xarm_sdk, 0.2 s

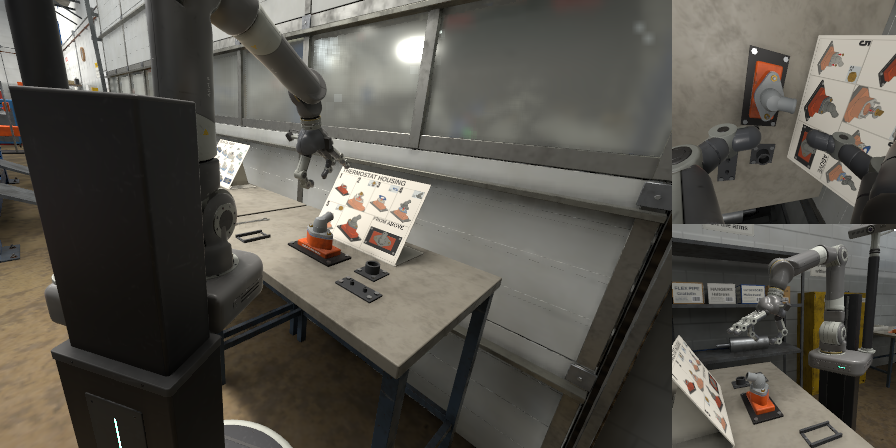R 498 -103 254, 31 -7 -95, 89 -34 31, 48, tips 0 -37 158, 30 124 157, 0 35 160, -30 124 157. Base. Camera -426 -398 435, 92 22 -31, 26 -96 8
arm.set_servo_cartesian([497.9, -102.9, 254.3, 161.8, -2.4, 69.8])
arm.set_gripper_position(268)
arm.move_thumb(0.0, -36.7, 157.9)
arm.move_index(30.3, 124.3, 157.2)
arm.move_middle(0.0, 34.7, 160.4)
arm.move_ring(-30.3, 124.2, 157.2)
base.move(0.0, 0.0, 0.0)

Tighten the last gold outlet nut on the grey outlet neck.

finish()
